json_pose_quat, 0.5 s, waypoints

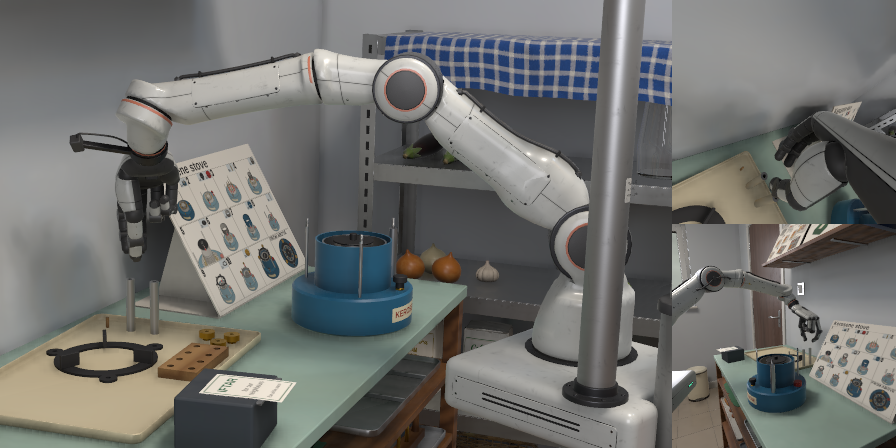R 753 340 157, 2 -2 -100, 84 -54 3, 30, tips 21 41 176, 34 92 178, 9 92 178, -14 57 93, -30 56 85. Base. Camera -789 1433 607, 68 -70 -21, -72 -70 2
{"arm": {"position": [0.753, 0.340, 0.157], "rotation": [0.013, 0.879, 0.477, 0.002], "gripper": 0.030, "thumb": [0.021, 0.041, 0.176], "index": [0.034, 0.092, 0.178], "middle": [0.009, 0.092, 0.178], "ring": [-0.014, 0.057, 0.093], "little": [-0.030, 0.056, 0.085]}, "base": [0.000, 0.000, 0.000]}

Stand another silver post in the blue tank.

{"arm": {"position": [0.761, 0.352, 0.130], "rotation": [0.011, 0.878, 0.478, 0.009], "thumb": [0.022, 0.041, 0.177], "middle": [0.009, 0.091, 0.178], "ring": [-0.014, 0.056, 0.092]}}
